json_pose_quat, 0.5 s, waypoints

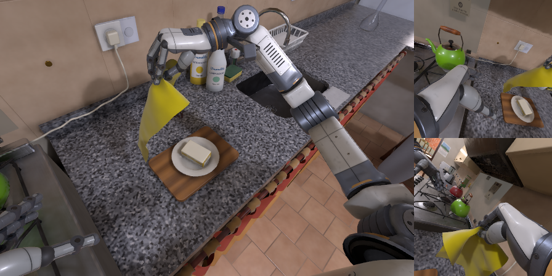R 569 -87 341, 23 54 -81, 31 74 59, 0, tips 13 38 124, 25 48 125, 3 49 126, -13 47 122, -28 49 109. L 416 189 289, 28 -75 -60, -93 -36 1, 96, tips 15 12 123, 21 -106 124, 4 -106 125, -13 -107 122, -28 -104 102. Camera 214 109 612, 44 -47 -77, -67 -74 7
{"right": {"position": [0.569, -0.087, 0.341], "rotation": [0.063, 0.189, 0.932, 0.304], "gripper": 0.000, "thumb": [0.013, 0.038, 0.124], "index": [0.025, 0.048, 0.125], "middle": [0.003, 0.049, 0.126], "ring": [-0.013, 0.047, 0.122], "little": [-0.028, 0.049, 0.109]}, "left": {"position": [0.416, 0.189, 0.289], "rotation": [0.255, 0.739, -0.505, 0.365], "gripper": 0.096, "thumb": [0.015, 0.012, 0.123], "index": [0.021, -0.106, 0.124], "middle": [0.004, -0.106, 0.125], "ring": [-0.013, -0.107, 0.122], "little": [-0.028, -0.104, 0.102]}}

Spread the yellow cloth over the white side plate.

{"right": {"position": [0.562, -0.095, 0.281], "rotation": [0.015, 0.158, 0.933, 0.323], "thumb": [0.017, 0.060, 0.115], "index": [0.020, 0.036, 0.120], "middle": [0.004, 0.041, 0.122], "ring": [-0.013, 0.048, 0.121]}, "left": {"position": [0.417, 0.189, 0.289]}}
